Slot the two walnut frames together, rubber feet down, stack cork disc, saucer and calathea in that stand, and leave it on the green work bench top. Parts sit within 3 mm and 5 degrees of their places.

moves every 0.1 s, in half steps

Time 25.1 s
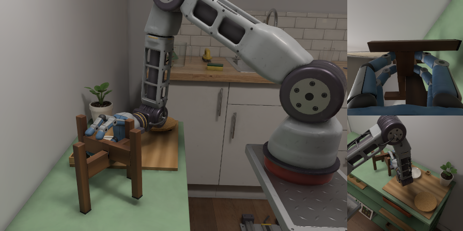C521 R452586405449501414502600500033t519476646i518524646m482524646r482475646e500492449

R500512500
R500500500500500500500
hold
Rt499535483m500453472r500549471
hold
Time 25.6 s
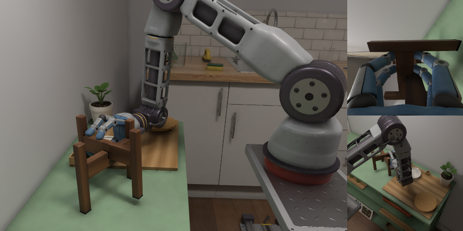C521 R452586405449501414502600500033t518475646i518524646m482523646r482475646e500492449

hold
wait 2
R500498498500502502500
R500496496500502504500
R500498496498500504500
hold
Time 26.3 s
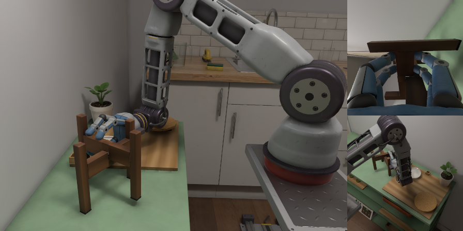C521 R452585404449500414500600500033t518475646i518524646m482524646r482475646e499492449

R500504500
hold
R498502498
R498500496
R498502498
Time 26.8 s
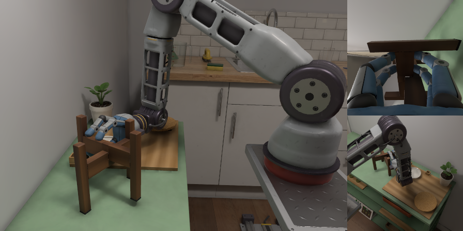C521 R452586404449499414500600500033t518475646i518524646m482524646r482475646e499493449

R500506500
R500510502
R500512500
R500512500
R500512500m500452471
